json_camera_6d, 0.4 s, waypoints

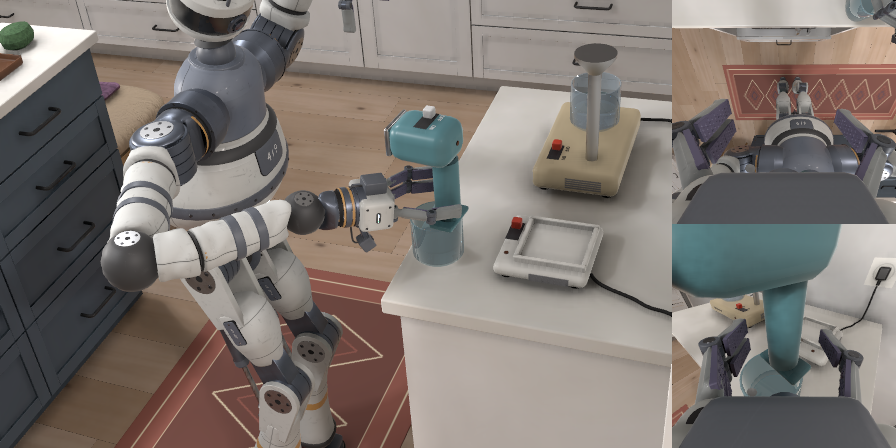R 171 -47 1604, 97 -13 22, 25 54 -80, 89. L 50 -361 1733, 12 80 58, -39 58 -72, 120. Camera 1944, -12 -80 -58
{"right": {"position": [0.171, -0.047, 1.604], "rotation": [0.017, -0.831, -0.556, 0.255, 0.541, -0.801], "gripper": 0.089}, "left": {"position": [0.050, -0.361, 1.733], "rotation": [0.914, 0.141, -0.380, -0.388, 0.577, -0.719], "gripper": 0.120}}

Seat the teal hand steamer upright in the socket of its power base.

{"right": {"position": [0.185, -0.049, 1.608], "rotation": [0.019, -0.831, -0.555, 0.256, 0.541, -0.801], "gripper": 0.072}, "left": {"position": [0.049, -0.361, 1.733], "rotation": [0.914, 0.142, -0.379, -0.388, 0.577, -0.719], "gripper": 0.120}}
